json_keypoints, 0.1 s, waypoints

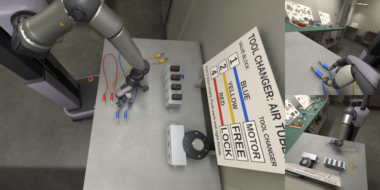R 342 -400 54, -2 -56 -83, -100 7 -3, 14, tips 13 21 104, 13 57 105, 5 37 63, -9 34 56. Base. Camera 341 -598 705, 14 33 -93, 97 -25 5
{"arm": {"points": [344.5, -332.9, 152.8, 359.0, -401.6, 54.0, 325.4, -399.1, 53.1], "thumb": [12.8, 20.7, 104.3], "index": [13.0, 57.4, 105.0], "middle": [5.3, 36.7, 62.7], "ring": [-8.6, 34.0, 55.8]}, "base": [0.0, 0.0, 0.000]}

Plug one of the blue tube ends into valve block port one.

{"arm": {"points": [357.1, -336.0, 141.3, 357.9, -408.1, 43.9, 324.8, -400.6, 43.9], "thumb": [12.8, 20.2, 104.3], "index": [13.0, 57.6, 105.0], "middle": [4.9, 36.8, 62.4], "ring": [-8.6, 33.6, 55.6]}, "base": [-0.1, 0.1, 0.000]}
